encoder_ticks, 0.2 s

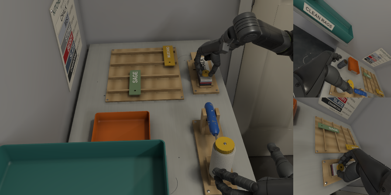R joints -13 20 12 133 -8 -101 53, 298 -400 56, 1 0 -100, 51 -86 0, 19, tips 16 30 124, 24 64 125, 6 65 125, -10 43 56, -22 42 51. L joints 29 27 -17 103 69 -60 58, 511 78 233, -6 -94 -33, -98 -1 19, 96, tips 15 12 123, 21 -106 124, 4 -106 125, -13 -107 122, -28 -104 102. Torso joints 396. Base. Camera 809 358 721, -27 -71 -66, -93 38 -3
1904,2280,2181,3563,1959,895,2652,19,16,30,124,24,64,125,6,65,125,-10,43,56,-22,42,51,2376,2357,1854,3224,2832,1362,2711,96,15,12,123,21,-106,124,4,-106,125,-13,-107,122,-28,-104,102,396,0,0,2048

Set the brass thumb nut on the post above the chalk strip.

1932,2264,2161,3553,1913,851,2681,4,18,44,120,23,56,123,6,56,123,-10,42,56,-22,42,51,2376,2357,1854,3225,2833,1362,2710,96,15,12,123,21,-106,124,4,-106,125,-13,-107,122,-28,-104,102,396,0,0,2048
